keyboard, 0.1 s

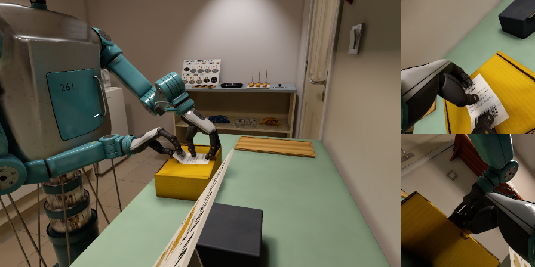R -81 281 664, 84 50 -22, 49 -86 -10, 0, tips 16 42 123, 21 52 125, 5 53 125. L -6 286 648, -7 100 1, -98 -7 21, 27, tips 15 -24 124, 21 -65 124, 4 -67 124. Base. Camera 1162, -1 32 95, 100 3 0

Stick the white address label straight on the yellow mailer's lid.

R> r1 thumb -1 -5 1 index 0 4 1 middle 0 2 0 L> z8 middle 0 -2 1
